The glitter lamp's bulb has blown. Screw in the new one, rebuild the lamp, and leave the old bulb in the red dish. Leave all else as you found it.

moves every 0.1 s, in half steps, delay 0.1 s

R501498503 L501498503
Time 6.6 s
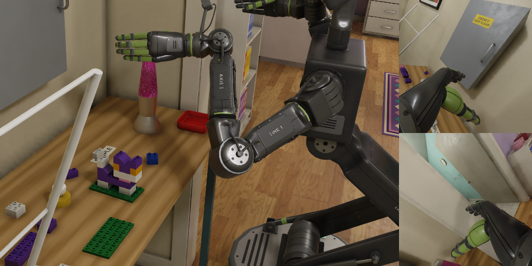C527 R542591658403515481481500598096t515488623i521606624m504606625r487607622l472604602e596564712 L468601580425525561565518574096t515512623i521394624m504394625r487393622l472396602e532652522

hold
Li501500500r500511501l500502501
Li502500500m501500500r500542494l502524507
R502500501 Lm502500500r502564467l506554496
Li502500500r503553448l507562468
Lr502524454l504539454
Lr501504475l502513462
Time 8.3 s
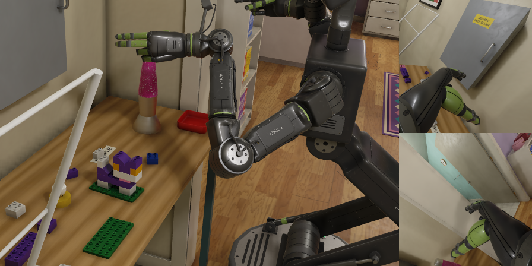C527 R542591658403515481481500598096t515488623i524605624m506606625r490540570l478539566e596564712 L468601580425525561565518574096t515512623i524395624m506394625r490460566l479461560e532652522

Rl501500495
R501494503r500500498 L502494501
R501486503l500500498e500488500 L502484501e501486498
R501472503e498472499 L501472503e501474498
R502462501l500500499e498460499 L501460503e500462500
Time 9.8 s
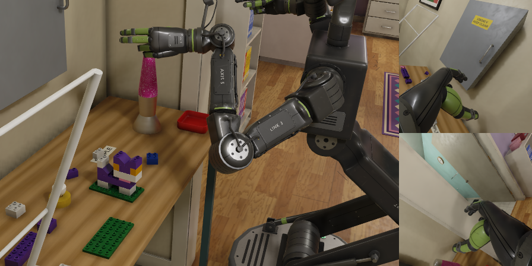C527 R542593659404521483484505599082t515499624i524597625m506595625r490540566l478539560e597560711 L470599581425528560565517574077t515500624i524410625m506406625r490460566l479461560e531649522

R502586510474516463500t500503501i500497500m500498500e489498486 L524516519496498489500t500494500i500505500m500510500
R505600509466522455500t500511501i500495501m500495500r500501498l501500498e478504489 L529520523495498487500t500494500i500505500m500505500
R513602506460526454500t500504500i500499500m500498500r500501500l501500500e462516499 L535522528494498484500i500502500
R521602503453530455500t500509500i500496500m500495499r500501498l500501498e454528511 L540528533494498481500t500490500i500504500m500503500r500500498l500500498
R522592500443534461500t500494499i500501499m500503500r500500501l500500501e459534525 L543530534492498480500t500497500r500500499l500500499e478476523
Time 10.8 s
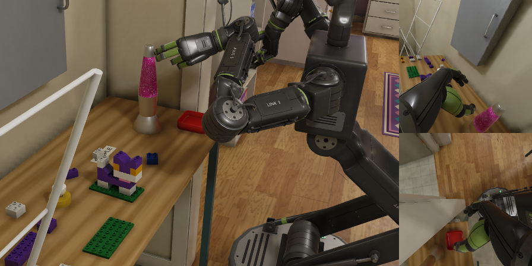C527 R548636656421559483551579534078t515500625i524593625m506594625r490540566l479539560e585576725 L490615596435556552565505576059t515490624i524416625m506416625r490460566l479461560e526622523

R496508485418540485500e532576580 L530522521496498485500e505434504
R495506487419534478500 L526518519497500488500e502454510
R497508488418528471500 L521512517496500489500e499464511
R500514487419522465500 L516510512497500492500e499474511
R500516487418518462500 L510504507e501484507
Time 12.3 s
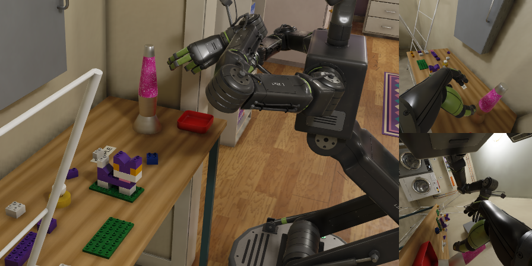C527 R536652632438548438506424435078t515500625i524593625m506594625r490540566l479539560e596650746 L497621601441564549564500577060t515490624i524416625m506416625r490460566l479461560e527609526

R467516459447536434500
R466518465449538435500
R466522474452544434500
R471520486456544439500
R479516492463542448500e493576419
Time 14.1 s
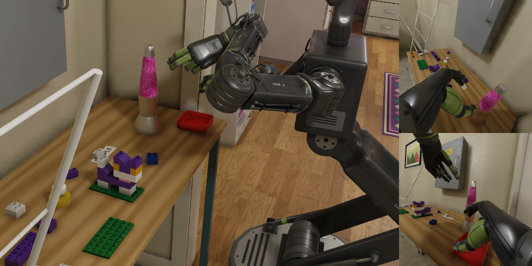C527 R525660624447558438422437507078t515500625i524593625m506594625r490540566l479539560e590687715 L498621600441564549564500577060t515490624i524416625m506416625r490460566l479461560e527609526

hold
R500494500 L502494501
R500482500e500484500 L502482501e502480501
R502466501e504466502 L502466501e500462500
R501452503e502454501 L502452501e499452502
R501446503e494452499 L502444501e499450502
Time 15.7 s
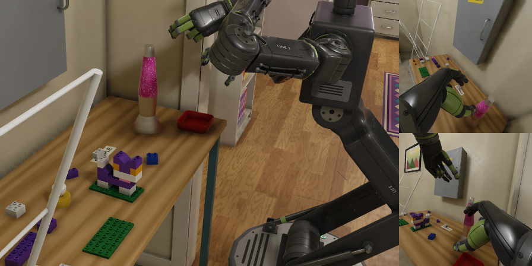C527 R525637624447558439422437507078t515500625i524593625m506594625r490540566l479539560e590664715 L497598600441564549564500577060t515490624i524416625m506416625r490460566l479461560e527586525

hold
hold
B499505499
B498514497
B497524495
R500498491500500500500 B496532493
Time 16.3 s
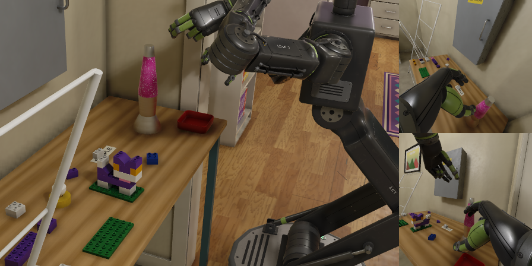C527 R525637622447558438423437508078t515500625i524593625m506594625r490540566l479539560e590664710 L497598599441564549565501576060t515490624i524416625m506416625r490460566l479461560e526586521

B495540491
L502498496 B494547489
B494553488
B493557488
B493561487
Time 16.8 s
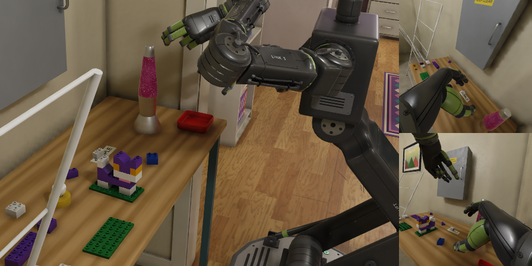C527 R521637600444558440423437511078t515500625i524593625m506594625r490540566l479539560e590664685 L493598578443564552568500574060t515490624i524416625m506416625r490460566l479461560e518586499

B492563486
B492563486
B493562486
B493560487
B493557488
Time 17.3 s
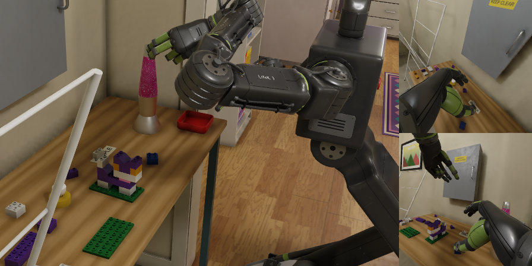C527 R515637570441558444424437515078t515500625i524593625m506594625r490540566l479539560e588664652 L486598550446564555571500570060t515490624i524416625m506416625r490460566l479461560e506586470

B494552489
B494546490
B495539491
B496531493
B497522495
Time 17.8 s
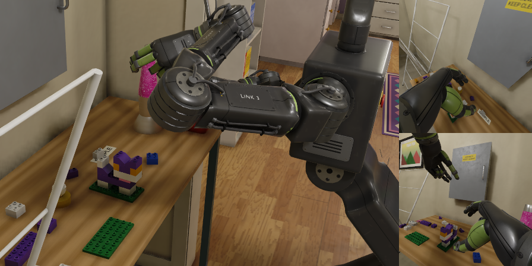C527 R509637548439558446424437518078t515500625i524593625m506594625r490540566l479539560e586664629 L479598529448564557574500567060t515490624i524416625m506416625r490460566l479461560e497586451

B498512497
hold
hold
hold
hold
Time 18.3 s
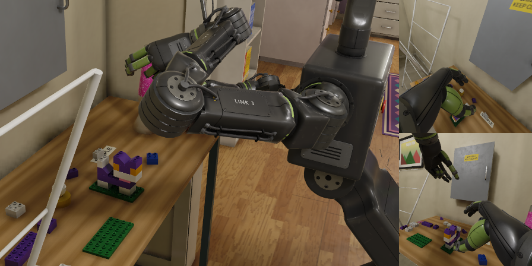C527 R509637546439558446424437519078t515500625i524593625m506594625r490540566l479539560e586664627 L478598527449564557575500567060t515490624i524416625m506416625r490460566l479461560e496586448

hold
hold
hold
hold
R497496514498504495500 L502502514500504500500e501492503
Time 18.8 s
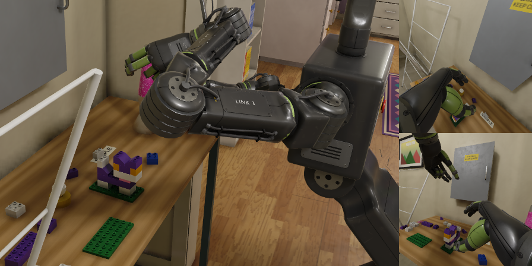C527 R508637545439558446424437519078t515500625i524593625m506594625r490540566l479539560e586664626 L478598526449564557574500567060t515490624i524416625m506416625r490460566l479461560e497586448

R492496530496508489500 L500506527500508500500e503482508
R488500552493512483500 L498512546502512501500
R486504573490516480500 L497518565502518501500
R490514593486522478500 L495524584501522503500
R495524606483526476500 L494528595501526503500e479514552
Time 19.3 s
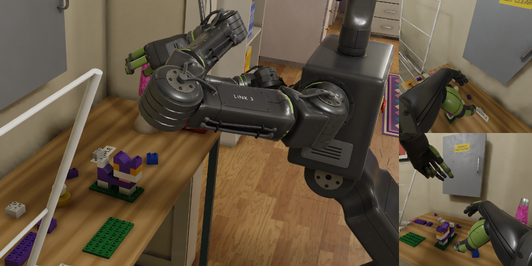C527 R505638558442563449419450531078t515500625i524593625m506594625r490540566l479539560e590660633 L477601538455563563582500558060t515490624i524416625m506416625r490460566l479461560e494586455

R504530611483528480500e571476546 L496530600502528501500
R512534608483530485500e580474541 L495528598504528502500e480530555
R519534607485532486500 L495528598504528502500
R520532605486532487500 L493528597504528502500
R519524603485534490500 L492530598504528502500
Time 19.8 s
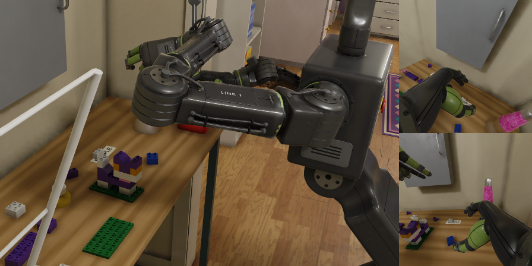C527 R508647589439565455425471559078t515500625i524593625m506594625r490540566l479539560e611653644 L476610566472562573594500535060t515490624i524416625m506416625r490460566l479461560e489593470

R514514598484536492500 L492530598504528502500e492520552
R496504591483538489500 L492530598504526502500
R474500585484540488500e474498503 L492526594504526502500
R452502579485538486500 L492526585503524499500
R437506574488536483500 L492520572503520499500
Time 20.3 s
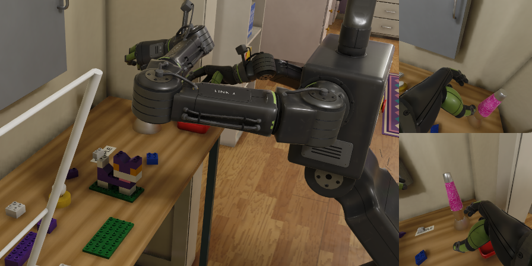C527 R506651615432566467448489585078t515500625i524593625m506594625r490540566l479539560e611650645 L475618593491560579599500511060t515490624i524416625m506416625r490460566l479461560e488599485

R436510567494532481500 L495514551502516501500
R446510556497526483500 L499508530504510502500
R460508541500520487500 L501500512
R474502525500514491500 L502496501
R490498511 L502496496500500500500
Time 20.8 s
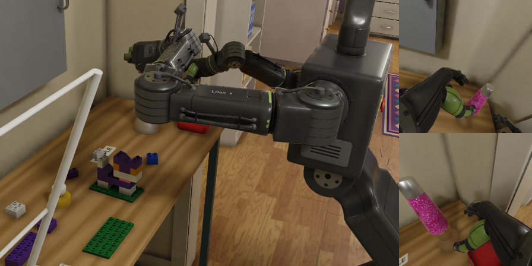C527 R491654632436574480470500595078t515500625i524593625m506594625r490540566l479539560e594652642 L474621604499559581600500501060t515490624i524416625m506416625r490460566l479461560e488602489

R499498502
hold
R501498498
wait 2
R500498496 L500498496
hold
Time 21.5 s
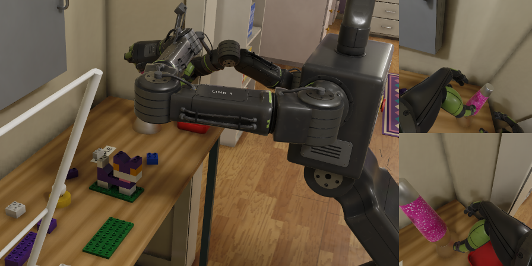C527 R490655633436575481471500596078t515500625i524593625m506594625r490540566l479539560e593652642 L474621603499559581600500501060t515490624i524416625m506416625r490460566l479461560e488602489

hold
L502496496
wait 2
L501504507e501494507
L500510518e502502519
L501518534e505510536
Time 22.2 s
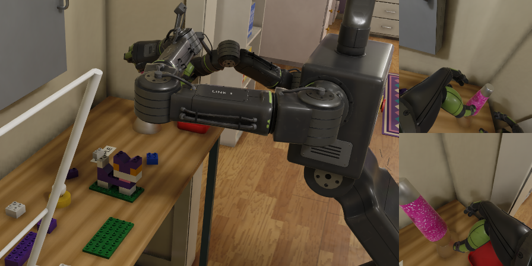C527 R490655632436575481471500596078t515500625i524593625m506594625r490540566l479539560e593652642 L474622604499559581600500501060t515490624i524416625m506416625r490460566l479461560e488601491

L501524547
L501532552
L500530549
L500526540
L501520530
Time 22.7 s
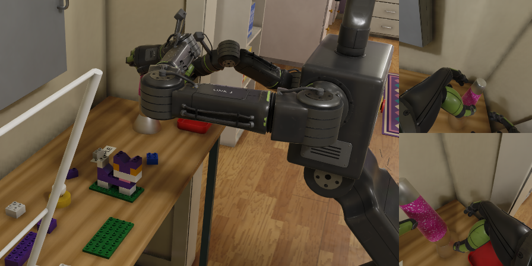C527 R490655632436575481471500596078t515500625i524593625m506594625r490540566l479539560e593652642 L474630618499559581600500501060t515490624i524416625m506416625r490460566l479461560e491607504

L501510516
L502504505
L500502500
L502500501e501492503
Re501494503 Le501494503
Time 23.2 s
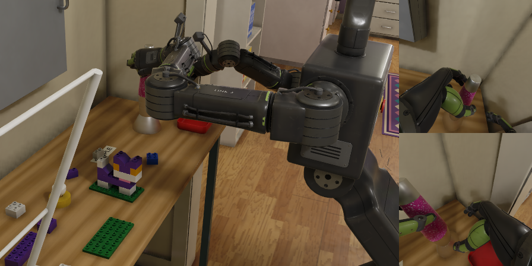C527 R490655632436575481471500596078t515500625i524593625m506594625r490540566l479539560e593653642 L474633621499559581600500501060t515490624i524416625m506416625r490460566l479461560e492607507

hold
hold
hold
hold
Lt500495500i500505500m500505500
L500496496
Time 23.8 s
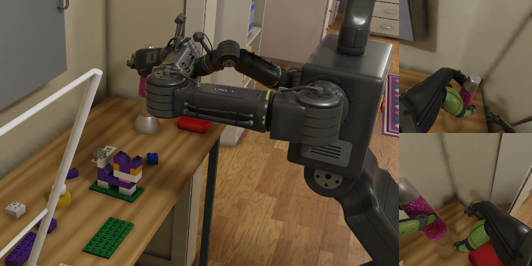C527 R490655632436575481471500596078t515500625i524593625m506594625r490540566l479539560e593652642 L474633622499559581600500501060t515490624i524416625m506416625r490460566l479461560e492607507

L502498496t500495500i500505500m500505500
L503500499t500496500i500505500m500505500
Lt500496500i500505500m500505500
Lt500496500i500505500m501505500
L501498498t500496500i500505500m501500500
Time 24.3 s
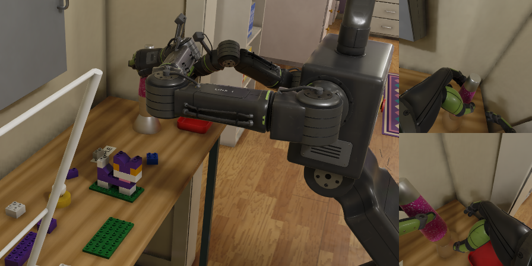C527 R490655632436575481471500596078t515500625i524593625m506594625r490540566l479539560e593652642 L474633622499559581600500501045t515483624i524424625m506423626r490460566l479461560e492607507

Lt500496500i500505500m500499500
Lt500496500i500505500
Lt500496500i500500499
Lt500495499i499503499m500504499
Lt501484496i499509498m500509498r500499498l500500498
L501494498t502474492i498516497m500514496r500500497l501500497
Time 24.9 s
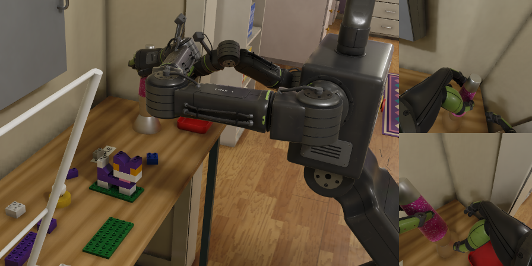C527 R490655632436575481471500596078t515500625i524593625m506594625r490540566l479539560e593652642 L474633622499559581600500501038t515478624i524427625m506424625r490460566l479461560e492607507

L501490498t503470490i498518496m500515495
L502482496t503469490i498519495m499516495r500500497l501499497
R502496496 L502474496t504467488m499517494r500500497
L502470496l500500498
L502468496t505466488m500516495r500500497l500500498
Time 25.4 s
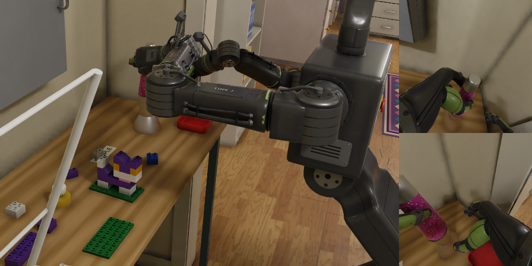C527 R490655632436575481471500596078t515500625i524593625m506594625r490540566l479539560e593652642 L474630622499559581600500501034t514477624i524430625m506426625r490460561l479460555e492606507

L502472496i498518495l500500498
L502480496
Lr500499498l500499498
L499492497
hold
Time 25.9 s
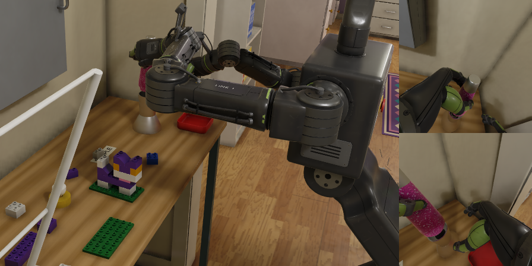C527 R490655632436575481471500596078t515500625i524593625m506594625r490540566l479539560e593652642 L474626622499559581600500501034t514477624i524430625m506426625r490459558l478459553e492604507

L502494496r500499499l500499499
hold
hold
Lt506466488r499499499l500500499
hold
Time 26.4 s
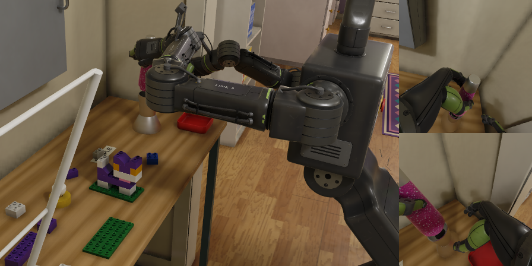C527 R490655632436575481471500596078t515500625i524593625m506594625r490540566l479539560e593652642 L474626622499559581600500501034t514477624i524430625m506426625r490458557l478458551e492604507

L500494496
L491494491e497494496
L478492487500496500500e498492495
L457496479500492500500e497496488
L441500471498490499500e494500484
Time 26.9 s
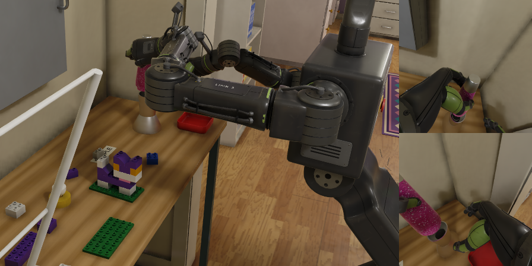C527 R490655632436575481471500596078t515500625i524593625m506594625r490540566l479539560e593652642 L469625620497559581600500504034t515477624i524430625m506426625r490458556l478458551e491603505

R495494491 L428514465499488497500e494508484
R491490482 L421524461501488498500e494516484
R483488472 L421540461498488499500e496524489
R473488464 L425552463498488499500e498526495
R464502465 L433564468500488500500e500530500
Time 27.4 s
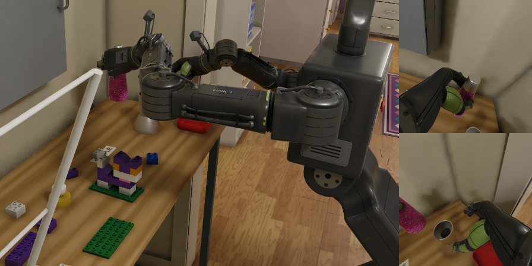C527 R486653627436575481471500596078t515500625i524593625m506594625r490540566l479539560e587652640 L447635611489560579599498515034t515477624i524430625m506426625r490458556l478458551e490608501

R458514468 L439568470500490500500
R461528474 L451568476500492500500
R465532481 L463564480500492500500
R472530489 L478552487
R479522492 L488542492500498500500
